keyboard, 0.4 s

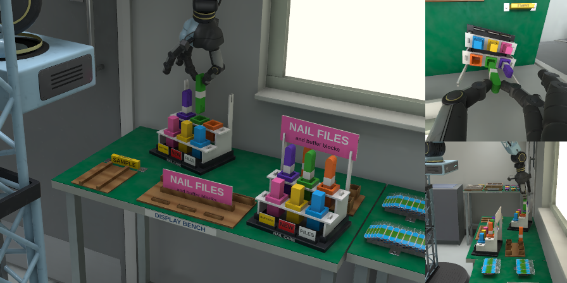R -20 582 1760, -4 97 23, -83 -16 53, 13, tips 0 -20 176, 30 95 176, 0 17 178, -30 94 176. Camera 1605, 1 41 91, 100 -2 0

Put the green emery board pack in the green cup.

> f19 s1 e2 j1 x13
